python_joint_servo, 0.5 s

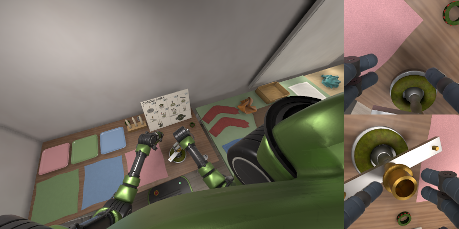R joints -12 -18 108 -22 -90 -89, 338 -166 181, -6 31 -95, -19 93 31, 44, tips 0 -31 146, 12 31 147, -12 30 147. L joints -33 -3 90 16 -50 154, 425 -33 167, 0 0 -100, 60 -80 0, 55, tips 0 37 145, 12 -36 146, -12 -35 146. Torso joints 841. Base. Head -20 58. Camera 97 -24 1073, 50 -18 -85, -34 -94 0
right.servo_j([-0.203, -0.314, 1.880, -0.381, -1.567, -1.562])
right.gripper.move(0.044)
right.move_thumb(0.000, -0.031, 0.146)
right.move_index(0.012, 0.031, 0.147)
right.move_middle(-0.012, 0.030, 0.147)
left.servo_j([-0.580, -0.047, 1.564, 0.283, -0.868, 2.688])
left.gripper.move(0.055)
left.move_thumb(0.000, 0.037, 0.145)
left.move_index(0.012, -0.036, 0.146)
left.move_middle(-0.012, -0.035, 0.146)
torso.move(0.841)
base.move(0.000, 0.000, 0.000)
head.move(-0.350, 1.013)

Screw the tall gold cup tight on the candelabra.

right.servo_j([-0.209, -0.306, 1.873, -0.272, -1.290, -2.331])
right.gripper.move(0.045)
right.move_index(0.012, 0.030, 0.147)
right.move_middle(-0.012, 0.031, 0.146)
left.gripper.move(0.056)
head.move(-0.352, 1.013)
